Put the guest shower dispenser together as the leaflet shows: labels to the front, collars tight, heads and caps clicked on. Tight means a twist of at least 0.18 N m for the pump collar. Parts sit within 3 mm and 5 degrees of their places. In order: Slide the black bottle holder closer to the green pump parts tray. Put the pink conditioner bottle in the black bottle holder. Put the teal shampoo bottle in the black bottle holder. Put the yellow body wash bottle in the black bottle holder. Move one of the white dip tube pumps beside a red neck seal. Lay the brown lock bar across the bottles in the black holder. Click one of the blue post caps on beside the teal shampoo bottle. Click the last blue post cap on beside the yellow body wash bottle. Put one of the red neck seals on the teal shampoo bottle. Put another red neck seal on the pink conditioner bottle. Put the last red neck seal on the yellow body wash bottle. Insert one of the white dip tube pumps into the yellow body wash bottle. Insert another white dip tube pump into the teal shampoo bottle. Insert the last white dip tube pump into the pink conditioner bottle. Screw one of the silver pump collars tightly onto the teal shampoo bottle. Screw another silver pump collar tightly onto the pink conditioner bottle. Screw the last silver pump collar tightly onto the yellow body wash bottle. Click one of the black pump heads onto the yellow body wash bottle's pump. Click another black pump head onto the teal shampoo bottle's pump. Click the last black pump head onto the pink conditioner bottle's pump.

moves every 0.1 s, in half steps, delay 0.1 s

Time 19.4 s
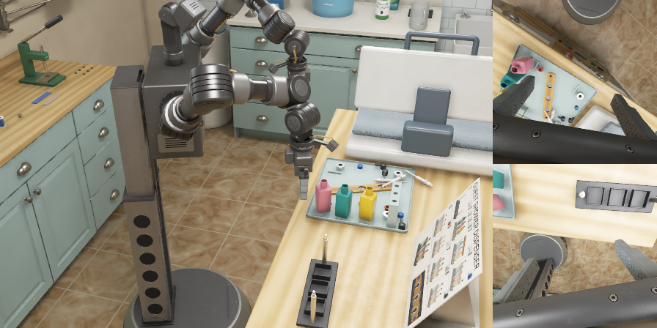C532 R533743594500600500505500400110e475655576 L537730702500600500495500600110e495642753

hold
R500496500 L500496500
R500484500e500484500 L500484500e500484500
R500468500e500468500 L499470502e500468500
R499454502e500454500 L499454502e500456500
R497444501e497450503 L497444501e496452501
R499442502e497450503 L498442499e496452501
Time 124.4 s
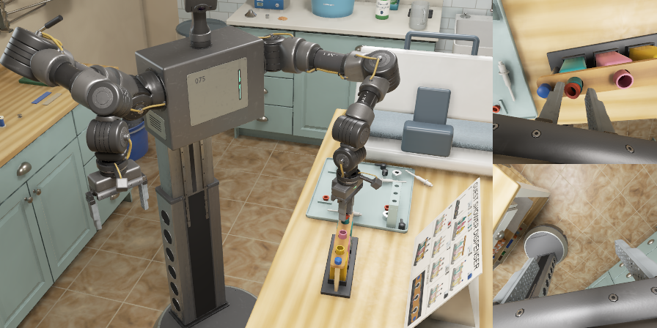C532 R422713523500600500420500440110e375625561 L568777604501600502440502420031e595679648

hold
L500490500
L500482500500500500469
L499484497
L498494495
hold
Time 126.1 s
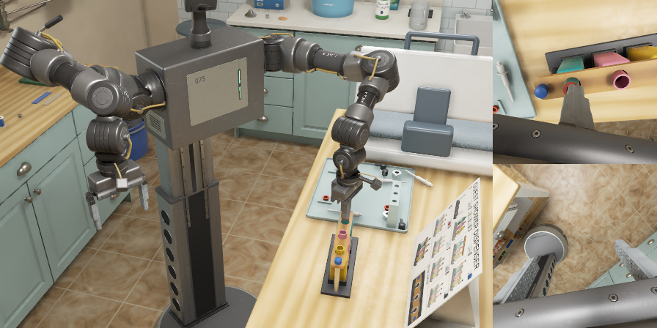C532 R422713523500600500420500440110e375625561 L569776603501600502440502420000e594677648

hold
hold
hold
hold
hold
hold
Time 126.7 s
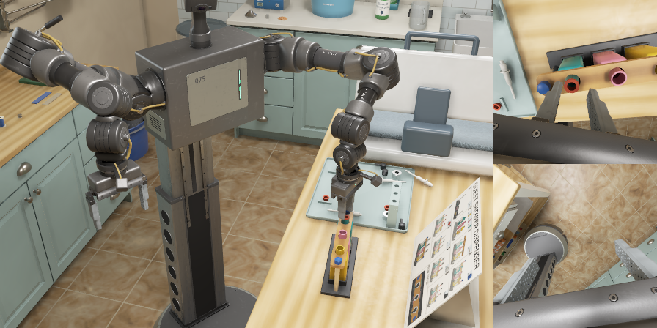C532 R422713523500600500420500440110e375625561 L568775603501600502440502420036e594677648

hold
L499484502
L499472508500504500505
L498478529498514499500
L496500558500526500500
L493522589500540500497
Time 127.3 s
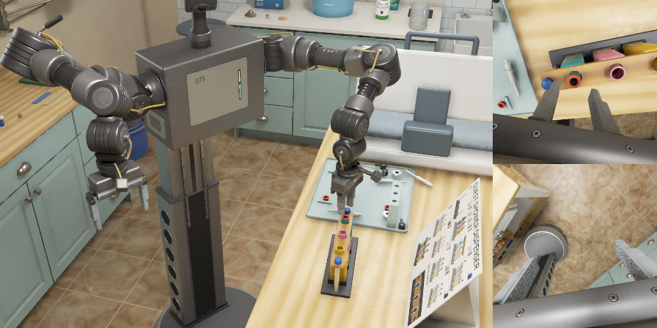C532 R422713522500600500420500440110e375625561 L568771606502600501435502424041e597674652

L492536610499552502500e535516562
L490542622499558502500e537524569
L490542622499558502500e534528570
L490542622499558502500e532536571
L490544622501556503500e530540575
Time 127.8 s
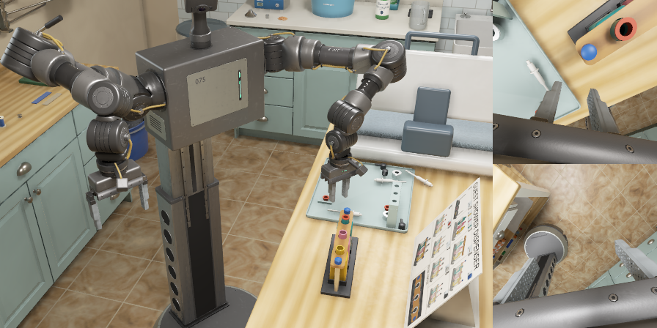C532 R422712523500600500420500440110e375625561 L566780634501600500408501461038e606680669

L489542624502558501500e528550582
L488542621500556500500e523566595
L490540616499554502500
L492538605499550502500
L494532570500534500500
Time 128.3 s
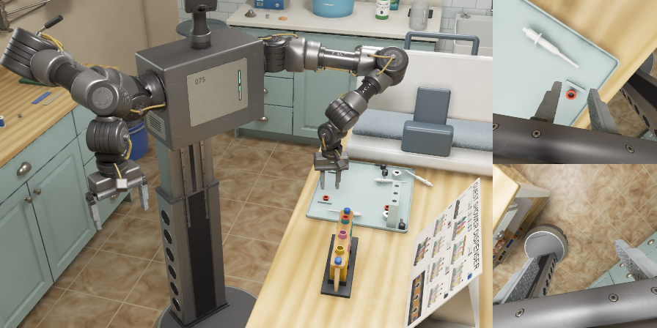C532 R422713523500600500420500440110e375625561 L563790664500600500400500508038e611694692

L497528537500518500500
L498520512502506501500
L499514504502502501500
L499506502500502500500
hold
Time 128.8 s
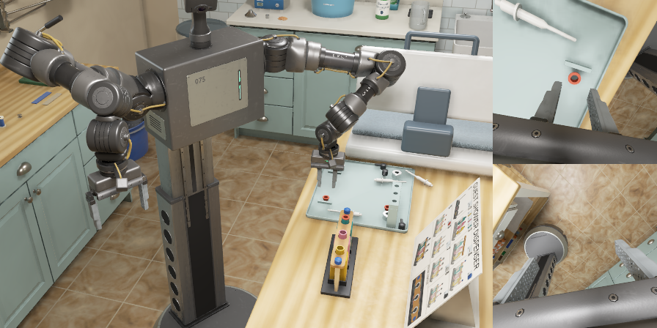C532 R422713522500600500420500440110e375625561 L563796671500600500402500521038e611698698

L501500503500500500500
hold
hold
L498520499
L500538500
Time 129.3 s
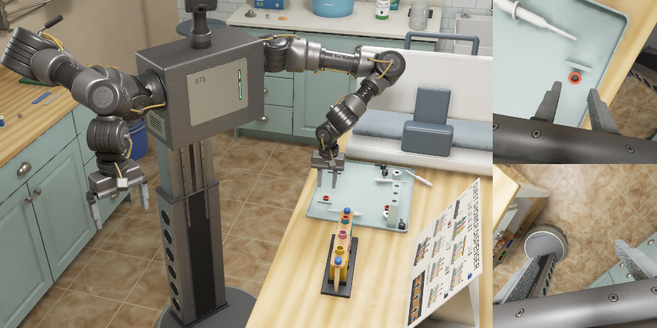C532 R422713523500600500420500440110e375625561 L563797671500600500402500521038e611699698

L500548500
L502542501
L500538500
L500532500
L500518500
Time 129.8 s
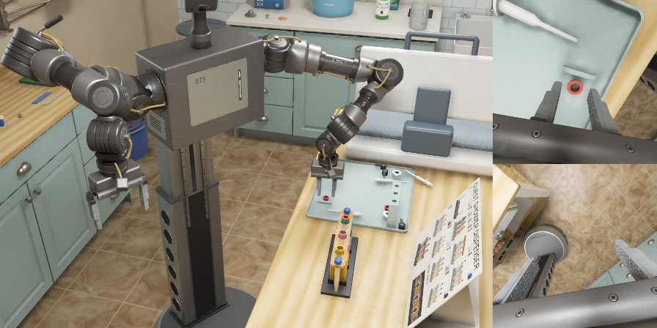C532 R422712523500600500420500440110e375625561 L563808672500600500402500521038e609706699

L500506500
hold
L500500500500500500473
hold
hold
hold
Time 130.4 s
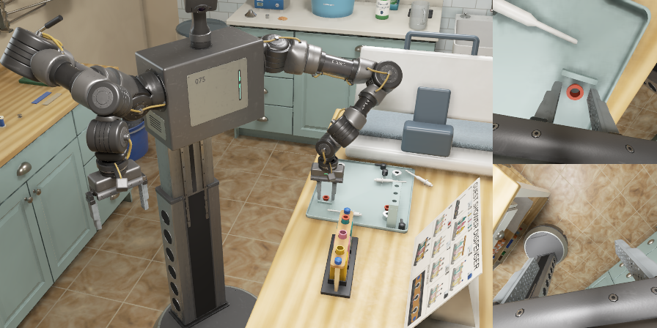C532 R422713523500600500420500440110e375625561 L563809671500600500402500521031e609707699

hold
hold
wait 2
L499484496
L499466485
L500446453e505458444
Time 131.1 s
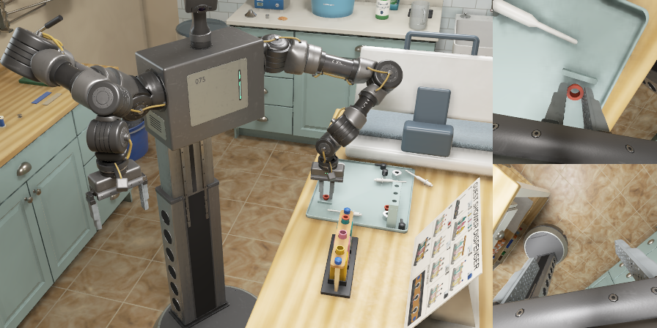C532 R422712523500600500420500440110e375625561 L563805670500600500402500521022e610705698

L501438420500502500500e500448413
L503430393e494436394
L502428382501502498500
L504426378
L503428380
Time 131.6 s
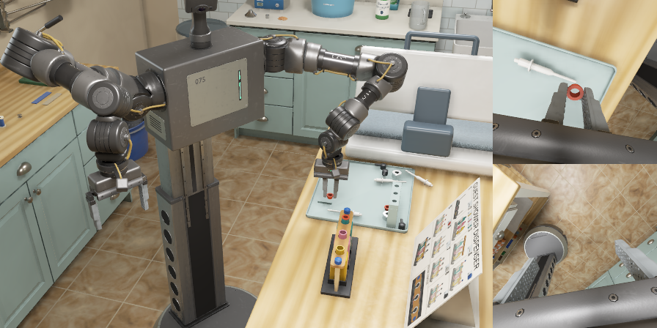C532 R422713522500600500420500440110e375625561 L563789645501600500402501522022e608690675

L503426380498502499500
L502428382
L502436377
L501448375500502500500
L502464371e449470418
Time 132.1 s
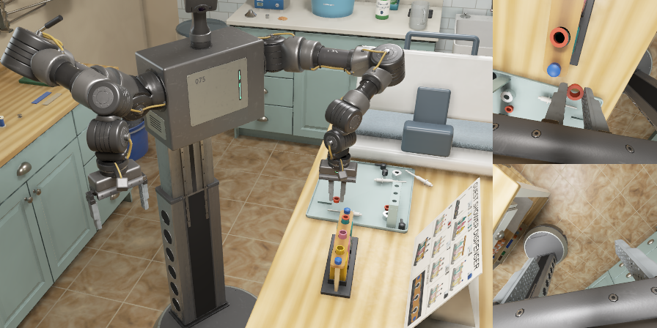C532 R422712523500600500420500440110e375625561 L564772615501600499403501523022e600677656

L503480374
L502494399
L501502432
L503504461496502499500
L504502478
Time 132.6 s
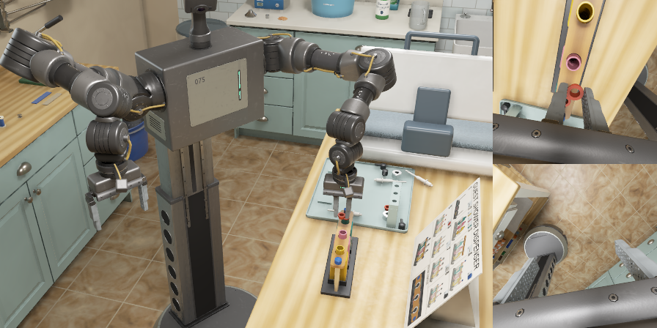C532 R422713522500600500420500440110e375625561 L564770592501600499403501524022e590676642

L502502490
hold
hold
hold
L502514490
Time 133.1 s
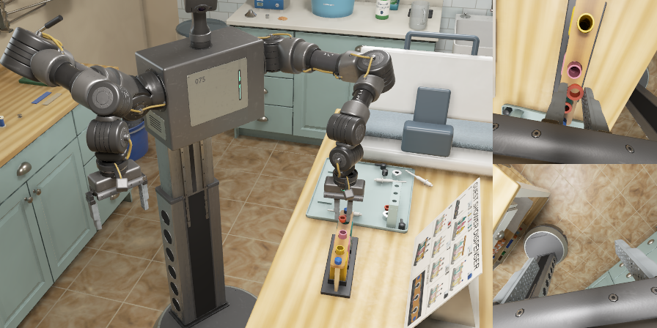C532 R422713523500600500420500440110e375625561 L564770591501600498403502525022e589676641

L502526482
L501534479
L500530481500498500500
L502522490500484500500
L501512498500468500500
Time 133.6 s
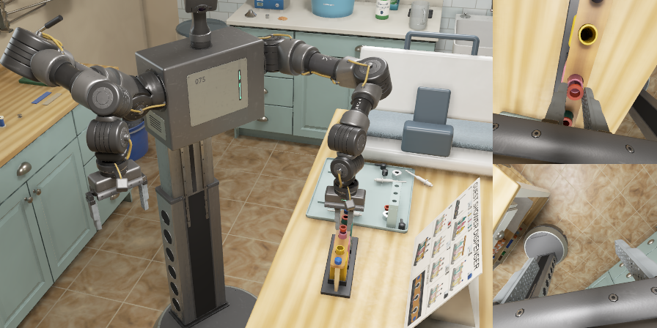C532 R422713522500600500420500440110e375625561 L564777587501600499402501521022e586681638

L499506502500458500500
L499504502500456500500
L500506500500462500500
L502508501500470500500
L500506500500482500500
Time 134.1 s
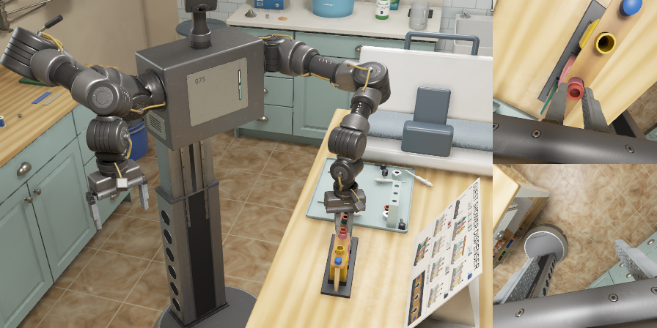C532 R422713523500600500420500440110e375625561 L564778587501600499401501488022e587684638

L500502500
hold
hold
L500498500500500500515
L500498500500500500509
hold
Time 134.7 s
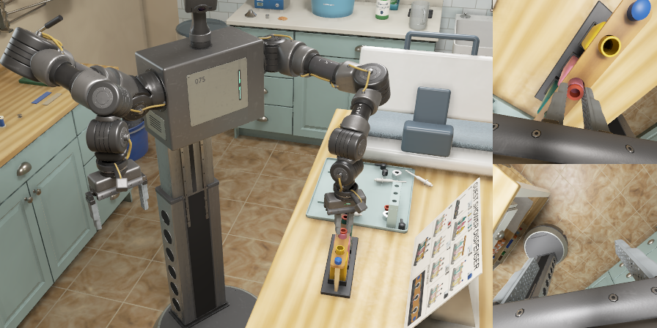C532 R422713523500600500420500440110e375625561 L565779587501600499401501485022e587685638

hold
L500500500
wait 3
L501482503500498500505
L507464511498494499500
L522460538492482497500
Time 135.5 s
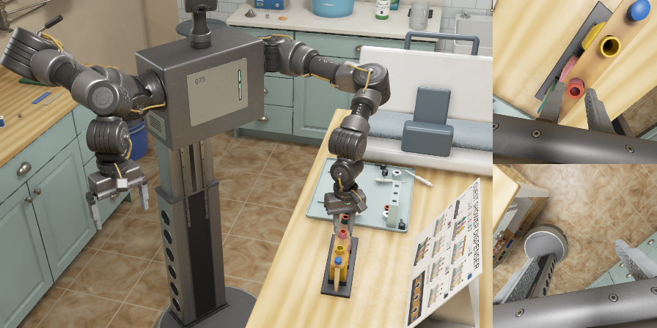C532 R422713523500600500420500440110e375625561 L565776587501600499401501484036e588682639

L542474573486468497500e565484585
L560490598481454495500e578492613
L570506612477446492500
L572528618478442490500
L571544615479442488503
